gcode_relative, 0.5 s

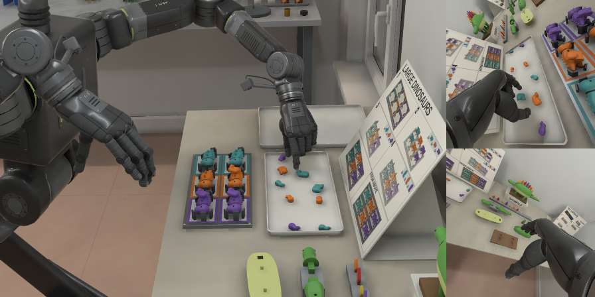R 356 -397 312, 0 0 -100, 100 0 0, 96, tips 15 -12 123, 21 106 124, 4 106 125, -13 107 122, -28 104 102. L 546 183 45, 1 1 -100, -44 90 1, 32, tips 15 -15 125, 15 -79 125, 6 -44 74, -10 -40 66, -21 -39 59. Base. Camera 779 -1266 827, -24 86 -46, 97 25 -4

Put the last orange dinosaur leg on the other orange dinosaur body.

T1 G91 G1 X-0.3 Y0.1 Z0.1
T2 G91 G1 X-15.0 Y1.2 Z-4.6 A-0.2 B-0.1 C9.0 S31.9
